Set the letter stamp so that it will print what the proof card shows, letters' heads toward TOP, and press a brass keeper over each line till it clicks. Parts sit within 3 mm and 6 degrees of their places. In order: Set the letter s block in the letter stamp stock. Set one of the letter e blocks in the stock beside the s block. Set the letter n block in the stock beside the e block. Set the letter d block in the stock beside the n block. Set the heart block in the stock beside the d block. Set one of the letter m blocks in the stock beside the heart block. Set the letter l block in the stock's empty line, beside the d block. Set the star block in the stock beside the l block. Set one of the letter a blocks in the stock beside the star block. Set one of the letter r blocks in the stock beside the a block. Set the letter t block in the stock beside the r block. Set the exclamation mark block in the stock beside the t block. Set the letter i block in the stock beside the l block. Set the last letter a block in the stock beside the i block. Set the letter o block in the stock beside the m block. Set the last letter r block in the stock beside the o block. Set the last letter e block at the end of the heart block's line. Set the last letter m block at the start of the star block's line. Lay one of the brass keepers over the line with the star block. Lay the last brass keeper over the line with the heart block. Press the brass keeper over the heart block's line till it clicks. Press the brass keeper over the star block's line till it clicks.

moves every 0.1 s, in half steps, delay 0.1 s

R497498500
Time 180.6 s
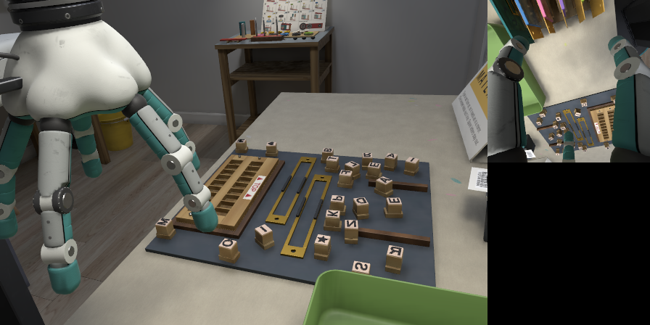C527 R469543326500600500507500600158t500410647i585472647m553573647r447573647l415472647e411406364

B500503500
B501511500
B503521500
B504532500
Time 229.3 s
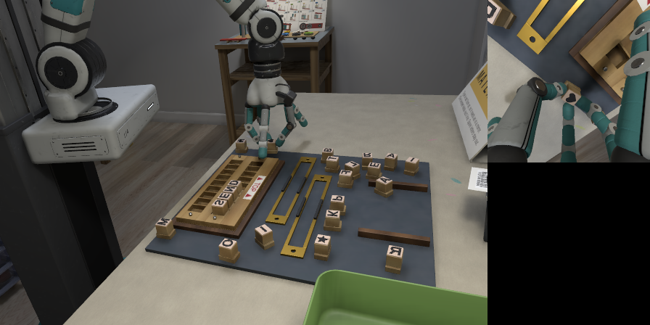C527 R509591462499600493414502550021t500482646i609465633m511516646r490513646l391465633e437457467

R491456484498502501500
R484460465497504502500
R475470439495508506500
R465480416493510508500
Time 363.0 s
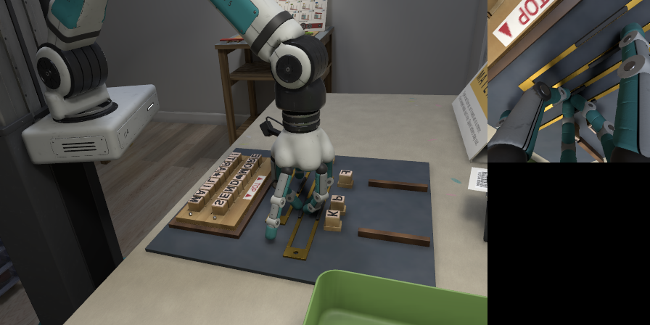C527 R519597399500600500593500464005t500490644i599468640m507508645r493508645l404469642e451470439

R490498473500506500500i496502502
R488500467500506500500i496502502
R485500464500506500500i496501502
R483500460500508500500
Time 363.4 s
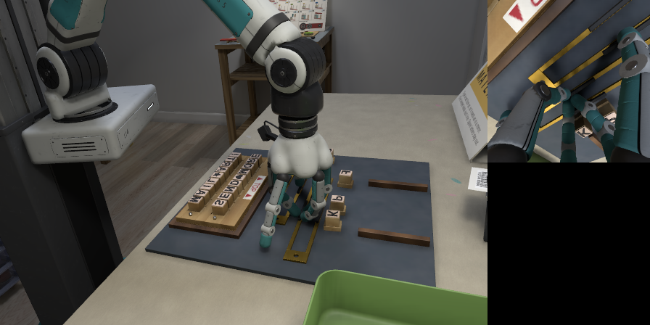C527 R517596393500600500592500460004t500491644i595469642m507508645r493508645l405469642e450470437

R483500458500508500500
R482500456500508500500t500501500
R483500458498508501500
R483498460498508501500
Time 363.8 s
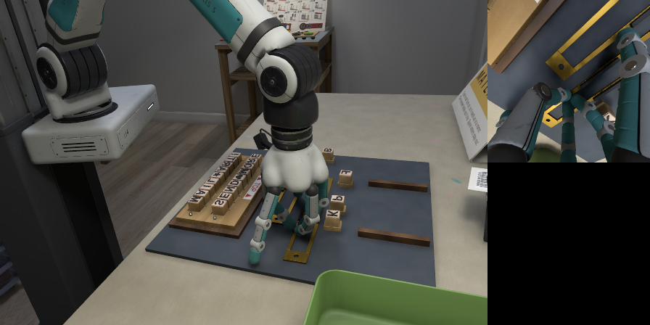C527 R513597384500600501589500454003t500492644i594469643m507507645r493508645l405469642e449472433

R485498464500506500500t500496503i519494486m500503502r500502502l483494487
R485498466499506498500t500496502m501503501r499502501
R487498472499506498500t500501500i513496491m498500499r502499499l489496491
R491498477t500500501i506498495m499500501r501500501l495499495
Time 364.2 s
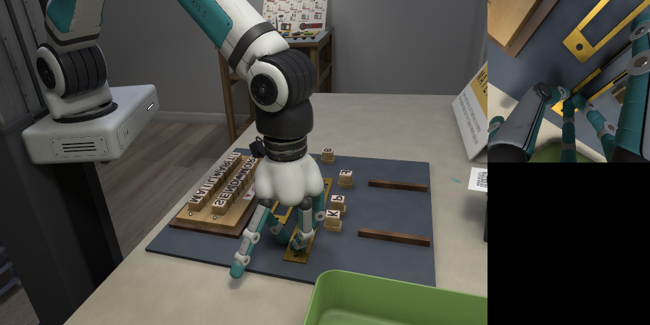C527 R511597376500600500587500450007t500489646i609464632m508510646r494509646l391464632e448473429

R494500485498502501500t500499500m499501500r499501501
R494500489t500500499i500501500m498500499r499501500l499500499
R496500495500502500500t500500499i500500501m498500499r497502501l499500500
Rt500497501i501500500m500502500r495505502l499500500
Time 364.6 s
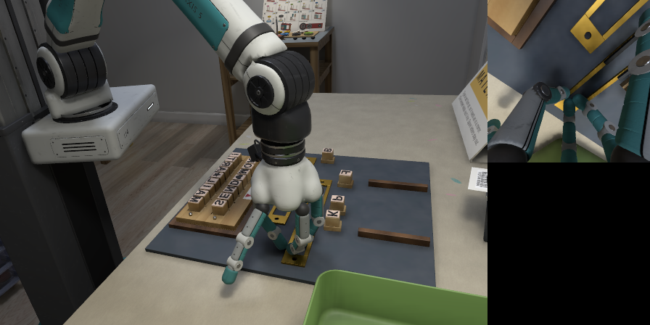C527 R510596373500600500586500449005t500489645i612464630m509510646r496507644l388464630e448474428

Rt500494502m501504501r495506503
Rr494507503
Rr494507504
R497498500t500499500m500501500r493508504
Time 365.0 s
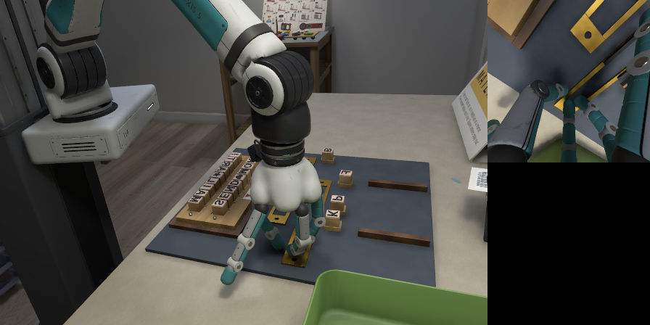C527 R510596373500600500586500448012t500484647i612464630m510513647r494509644l387464629e448474427

R497490500r493508505
R497478500r493508505
R498464501
R498456501r501499499
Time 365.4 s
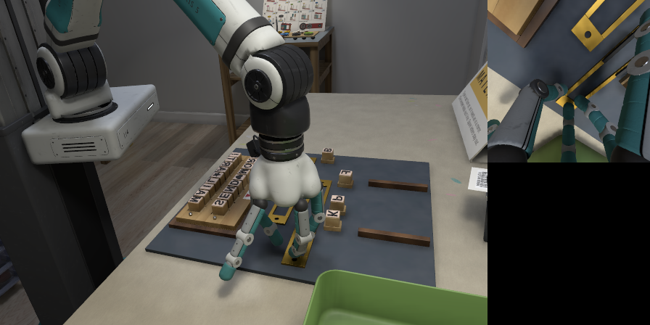C527 R509593372500600500586500448020t500484647i613464629m510514647r488517648l387464629e447473428

R498452501r503497498
R500456500
R500472500r502498499
hold
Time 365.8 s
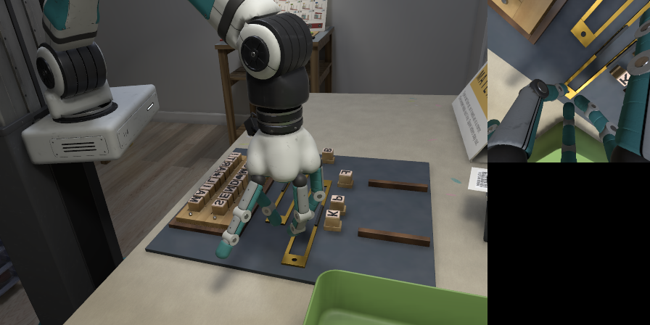C527 R509584372500600500586500448018t500484647i613464629m510514647r490515647l387464629e444470431

R498498501
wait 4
R497498502
hold
hold
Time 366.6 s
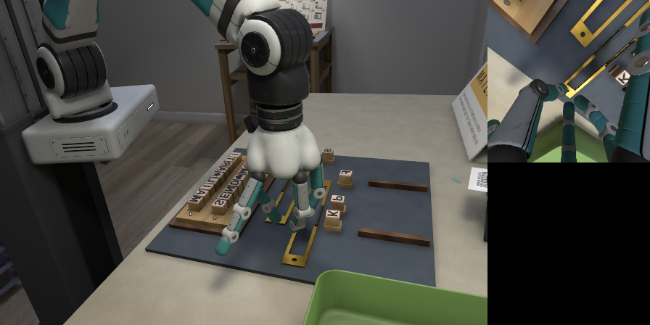C527 R509584373500600500586500448017t500484647i613464629m510514647r490514647l387464629e444469431

hold
R502498506500488500500t500497500m502502500r498502500
R506498515500472500500t500493500m504505500r496505500
R510496527500454500500t500492500m505506500r495506500
R515496534500438500500t500495500
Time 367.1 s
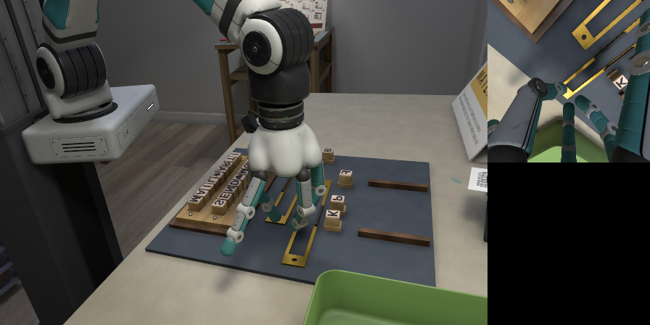C527 R510584374500600500590500457022t500480647i613464629m511515647r489515647l387464629e444469432

R518498541500424500500
R522498546500414500500
R523498548500410500500
R523498548500412500500
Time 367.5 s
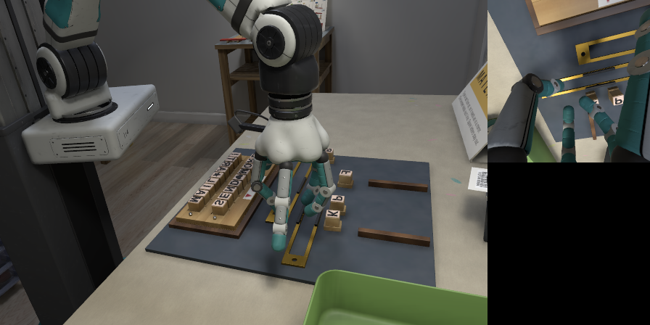C527 R514584383500600500599500511033t500476647i613464629m515520647r485520647l387464629e445468435

R521500549500412500500
R520502547500412500500
R519506543500418500500
R517510537500430500500
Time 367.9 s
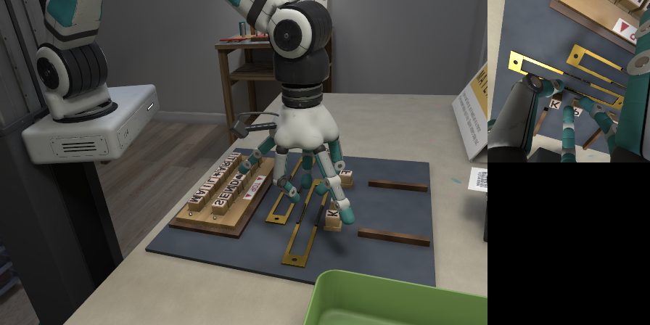C527 R519584393500600500571500570033t500476647i613464629m515520647r485520647l387464629e447467439

R511516529502448499500
R506518518502464499500
R502512509500482500500
hold
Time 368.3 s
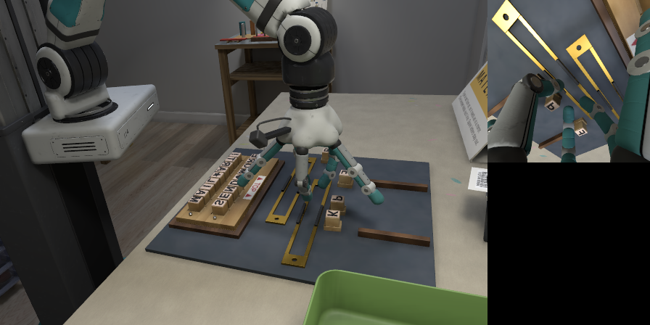C527 R523588399500600500536500593033t500476647i613464629m515520647r485520647l387464629e449468441

hold
hold
R500498500
R500500500
R499510498
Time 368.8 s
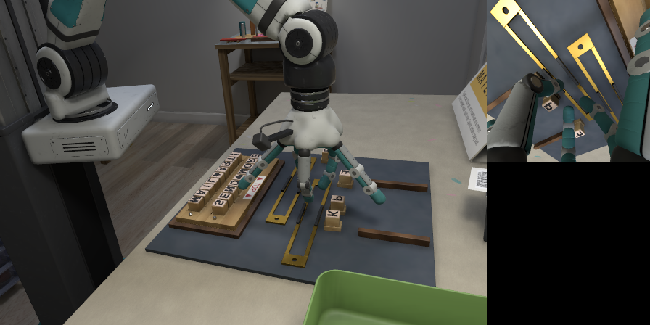C527 R523588399500600500535500594033t500476647i613464629m515520647r485520647l387464629e449468441

R497522500
R497526500
R498524501
R498518501
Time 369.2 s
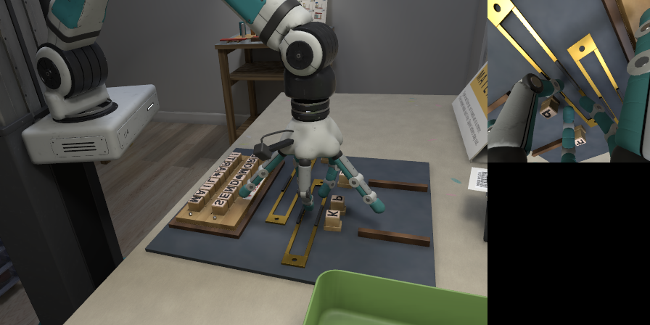C527 R523593399500600500535500594033t500476647i613464629m515520647r485520647l387464630e451470440

R497512500
R498506497
R496502495
R497500492
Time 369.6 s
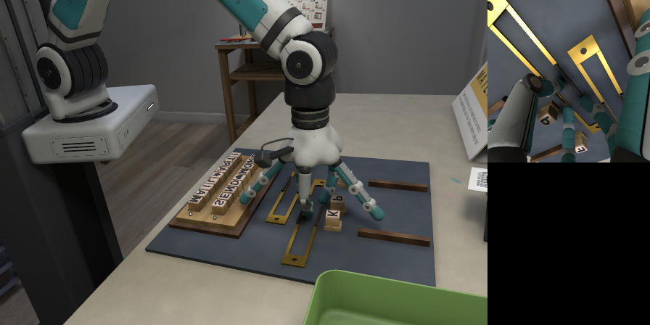C527 R523596399500600500535500594033t500476647i613464629m515520647r485520647l387464629e452471439

R494498489
R494498485
R491498482
R491500477
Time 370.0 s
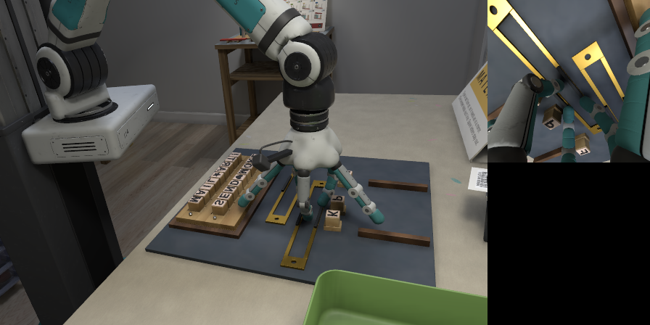C527 R522596396500600500535500594034t500476647i613464629m515521647r485521647l387464629e452471438

R489500471r501499500
R486498468499502498500
R485498464m500498499
R484500462500502500500r500498499
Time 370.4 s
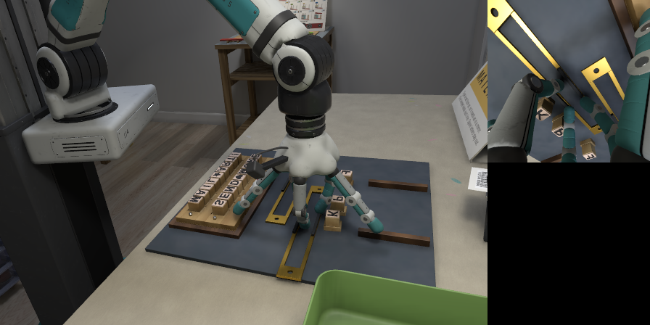C527 R519595390500600500535500594035t500476647i613464629m515521647r486521647l387464630e451472436

R485500464r500497499
R484500465
R485500466
R487500470
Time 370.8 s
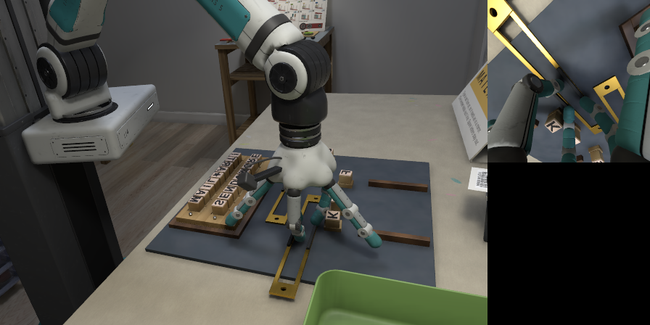C527 R516595382500600500536500593034t500476647i613464629m515520646r486521647l387464629e450473432

R490500473
R491498477
R491498482500502500500r500498499
R494498489
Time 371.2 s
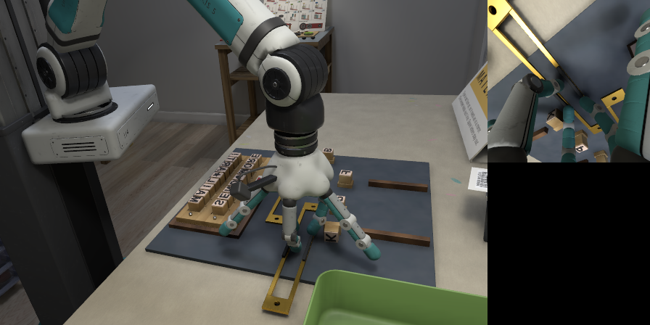C527 R514595377500600500536500593033t500476647i613464629m515520646r486520646l387464629e450474429

R496498495
R497496500m500500501
R500492503r499499500
R500482503
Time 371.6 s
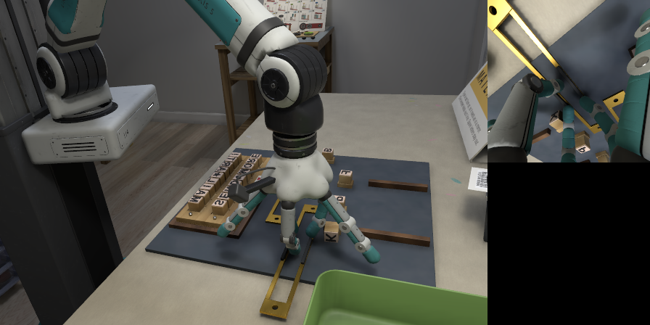C527 R514595376500600501537499593033t500476647i613464629m515520647r486519646l387464630e450474429

R498472501r500501501
R498462501
R498458501
R498460501m500500499
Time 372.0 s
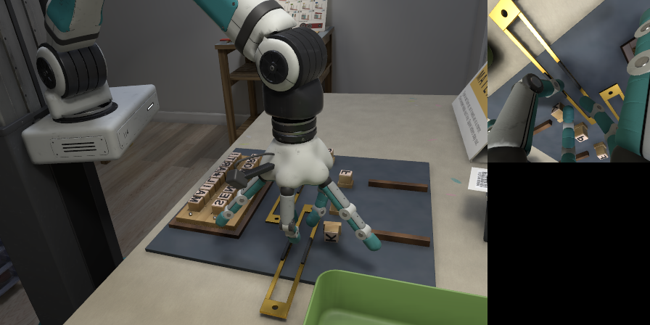C527 R514589376500600500537500593033t500476647i613464629m515520647r485520647l387464630e448472430

R498466501
R498482501
R500492500
R500498500
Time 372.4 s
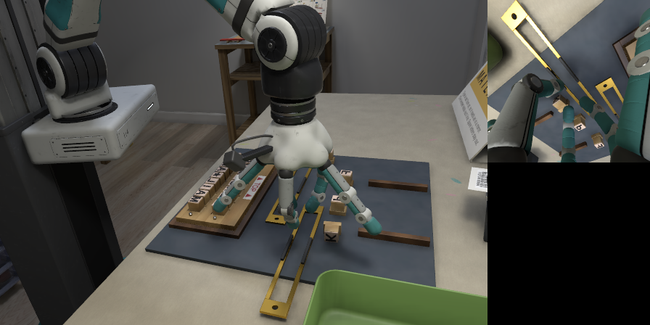C527 R514584376500600500537500593033t500476647i613464629m515520646r485520647l387464630e446470432

hold
R498496504499502498500t500502500m499499501r502498500
R501480514499514498500t500505500m497497500r504496500
R503466528500528500500t500505500m497496500r504496500
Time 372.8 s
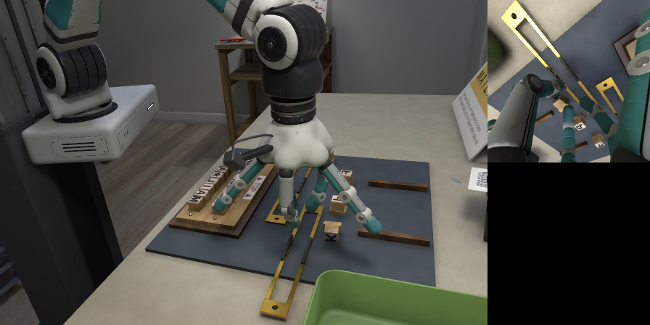C527 R514583377501600500539500592031t500477647i613464629m514519647r486519647l387464630e446470432

R504470549501550502500t500505500m497496500r503495500
R507480567500568500500t500502500r501498500
R511488579500580500500t500504498i498500501m498497498r502496498l501500501
R511492582500584500500t500502500i500499500m499499500r501499500l500499500
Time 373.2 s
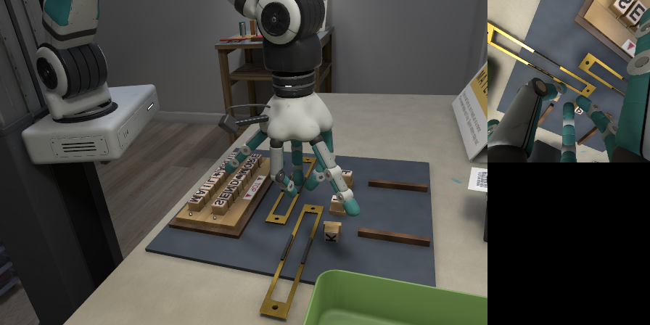C527 R516578388500600500573500569021t500482647i612464629m511515647r489515647l387464630e443466438

R511498582500586500500t500502499m499499499r501498499
R509504583502586499500t500504498i497501503m498497498r503497498l502501501
R509512583502584499500t500499500i500501500m499499500r500501500l499500499
R510524577502580499500t500498501i501500499m500500501r499501501
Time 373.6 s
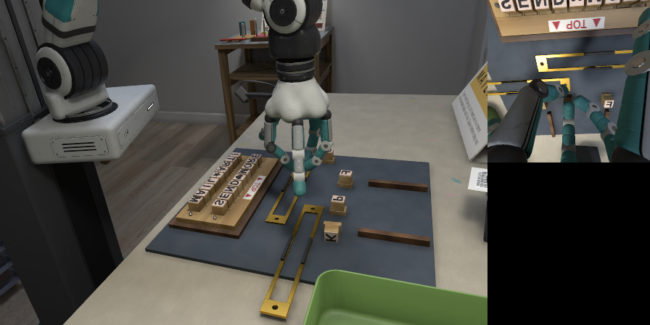C527 R519578406500600499599500511014t500486645i611464631m509513645r492512645l390464632e442462446

R509536566503570500500
R506546548503552500500
R501542529502532499500l497499497
hold
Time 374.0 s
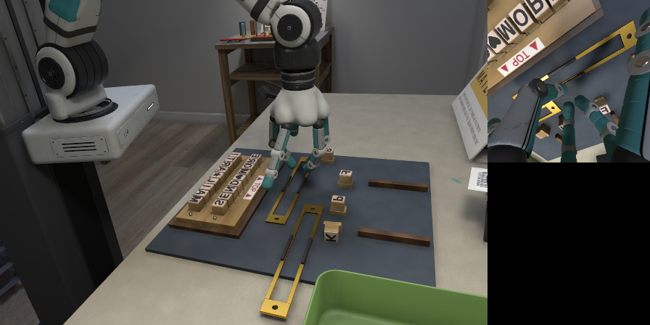C527 R521587419500600500594500466018t500483646i613463629m510514646r490513647l389464631e445463450

R498502501
R497498500500500500500
hold
hold
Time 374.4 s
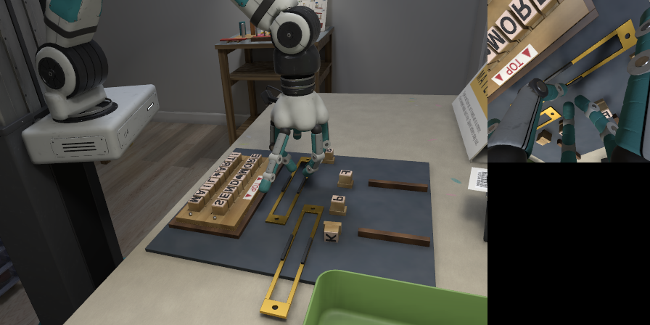C527 R521588420500600500593500463018t500483646i613463629m510514646r490513647l388464630e446463450

R499514498
R499528498
R499532498
R499526498
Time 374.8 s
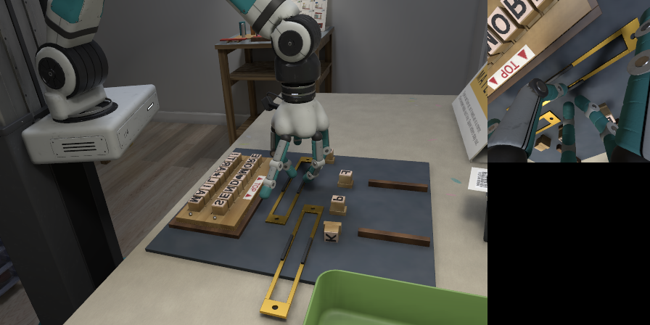C527 R521592420500600500593500463018t500483646i613463629m510514646r490513647l388464630e447465449

R497518500
R498512501
hold
hold
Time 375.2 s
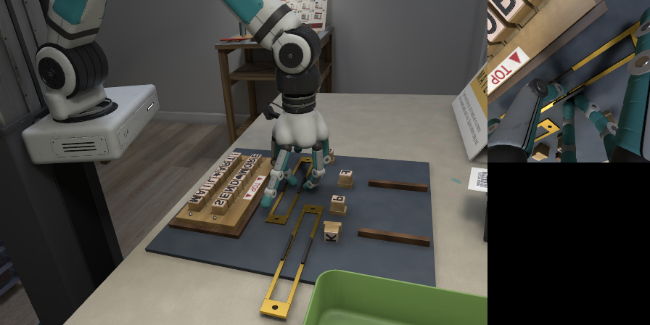C527 R521596420500600500593500463018t500483646i613463629m510514646r490513647l388464630e450466448

Rt500501500m499499500r501499500l499500499
Rt500504500m497496500r503496500
hold
Rt500504500m497496500l498499498
Rt500502499i499500501m498498499r502497499l498499498
